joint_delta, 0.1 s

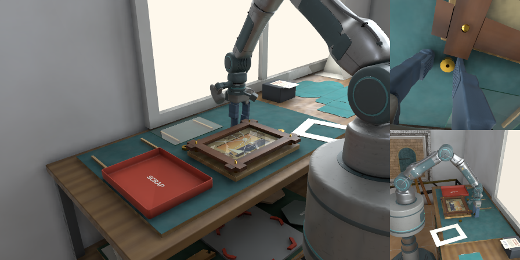R joints 0 49 94 5 38 -17, 619 15 24, -1 6 -100, -22 97 6, 38. Torso joints 227. Base. Camera -416 672 557, 83 -39 -40, -45 -89 -6

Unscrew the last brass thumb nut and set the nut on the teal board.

R498492504500505502500
